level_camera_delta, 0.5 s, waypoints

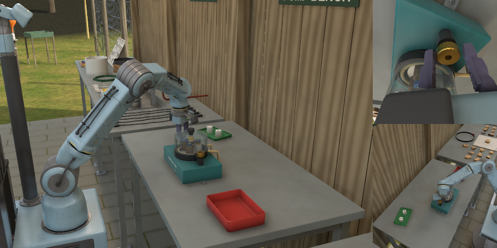R -35 558 1508, 0 100 0, 59 0 81, 36. Base. Camera 671, 0 32 95, 100 1 0

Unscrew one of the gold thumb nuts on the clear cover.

R494499515500621499500 B500500500
